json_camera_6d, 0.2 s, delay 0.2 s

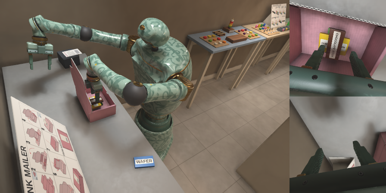R -545 -154 955, -16 93 33, 79 -8 61, 70. L -270 -3 993, -14 72 68, 50 64 -58, 59. Base. Camera 1636, 13 -73 -67
{"right": {"position": [-0.545, -0.154, 0.955], "rotation": [-0.597, -0.357, 0.718, 0.786, -0.081, 0.613], "gripper": 0.070}, "left": {"position": [-0.270, -0.003, 0.993], "rotation": [0.852, -0.257, 0.456, 0.503, 0.641, -0.580], "gripper": 0.059}, "base": [0.000, 0.000, 0.000]}

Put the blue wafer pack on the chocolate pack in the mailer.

{"right": {"position": [-0.545, -0.153, 0.955], "rotation": [-0.597, -0.358, 0.718, 0.786, -0.081, 0.613], "gripper": 0.070}, "left": {"position": [-0.216, 0.021, 0.937], "rotation": [0.925, -0.148, 0.350, 0.354, 0.671, -0.651], "gripper": 0.076}, "base": [0.000, 0.000, 0.000]}
